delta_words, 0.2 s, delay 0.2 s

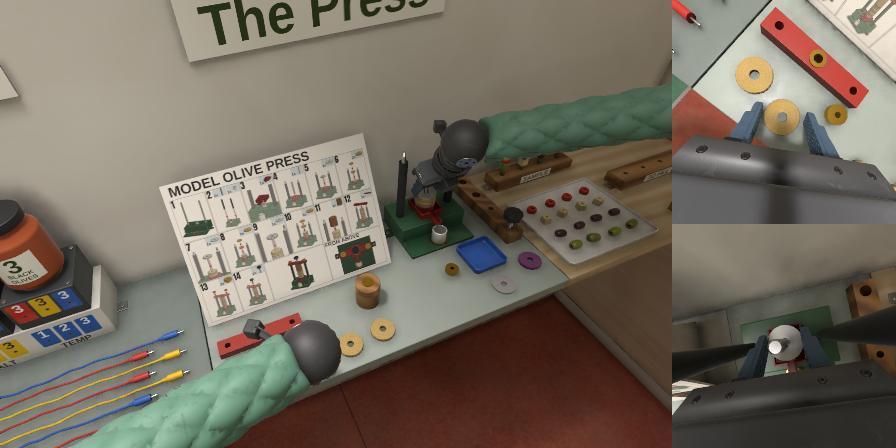R 178 613 760, -19 87 46, 93 0 38, 45. L -144 707 364, -38 87 33, 65 0 76, 58. Base. Camera 725, -4 69 73, 100 6 0

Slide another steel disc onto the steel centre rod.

R left 1 up 1 open 13 L right 0 tipaway 0 close 17 B500500500
